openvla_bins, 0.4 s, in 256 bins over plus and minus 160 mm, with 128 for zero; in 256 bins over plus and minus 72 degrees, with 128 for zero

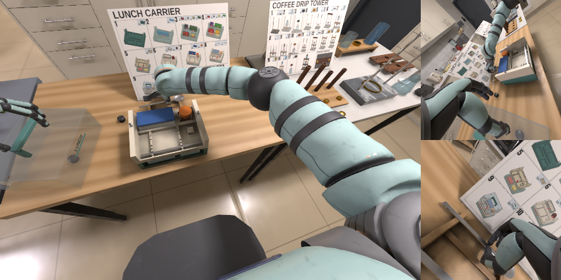R -180 -164 660, -6 51 86, -33 -82 46, 0, tips 15 29 91, 16 45 92, 5 36 62. L -385 -13 322, -6 50 86, -52 72 -46, 61, tips 13 -3 104, 18 -76 105, 3 -76 106. Base. Camera 508, 6 -50 -86

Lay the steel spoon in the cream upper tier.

129 124 121 128 128 128 1 129 131 127 128 126 127 128 128 126 128 128 128 128 128 128 191 128 128 128 128 128 128 128 128 128 128 128 128
